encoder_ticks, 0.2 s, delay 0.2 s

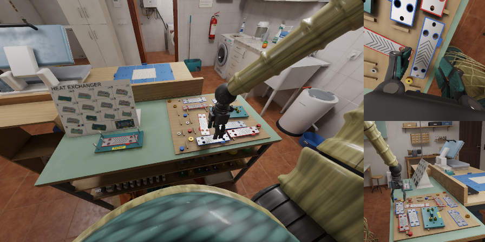R joints 164 33 -3 140 -60 -36 140, 462 -335 93, -1 0 -100, -99 14 1, 68. Torso joints 607. Base. Head -19 46. Camera 126 -28 597, 66 -23 -71, -33 -94 0
3917,2422,2013,3643,1365,1635,3635,68,607,0,0,2048,1828,2567

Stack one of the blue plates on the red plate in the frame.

3836,2388,1991,3648,1284,1737,3700,68,607,0,0,2048,1829,2567
